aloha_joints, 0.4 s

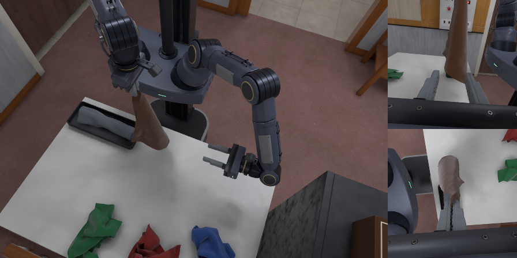R joints -55 36 -9 66 -8 93 -43, 391 85 1247, 0 0 -100, 100 -1 0, 2. L joints 40 49 -13 77 45 112 -150, 400 350 1029, 0 -100 -9, -100 0 0, 44. Torso joints 588. Base. Camera 799 403 1940, -45 -13 -88, -36 93 5
[0.702, 0.854, -0.230, 1.345, 0.787, 1.950, -2.622, 0.40, -0.951, 0.620, -0.161, 1.152, -0.147, 1.623, -0.744, 0.02, 0.588, 0.000, 0.000, 0.000]

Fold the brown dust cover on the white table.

[0.702, 0.854, -0.230, 1.345, 0.787, 1.950, -2.622, 0.40, -0.951, 0.619, -0.161, 1.152, -0.148, 1.623, -0.745, 0.00, 0.588, 0.000, 0.000, 0.000]
